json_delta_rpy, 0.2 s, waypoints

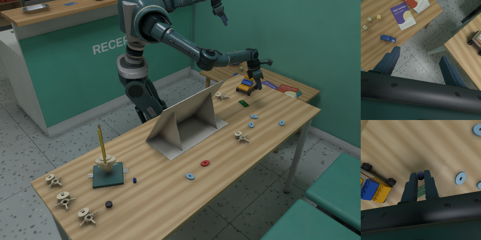R 618 -325 133, 36 -5 -93, -13 -99 0, 14. L 618 260 305, 49 -20 -85, -37 -93 1, 78. Base. Camera -164 -1688 1006, 19 78 -59, 97 -23 0

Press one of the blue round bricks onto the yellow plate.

{"right": {"position": {"x": 11.3, "y": 51.6, "z": 1.0}, "rotation": {"roll": 0.0, "pitch": 0.0, "yaw": 5.0}, "grip": 0.01}, "left": {"position": {"x": -0.1, "y": 0.0, "z": 0.3}}, "base": {"forward": -0.1, "left": 0.0, "turn_left": 0.0}}
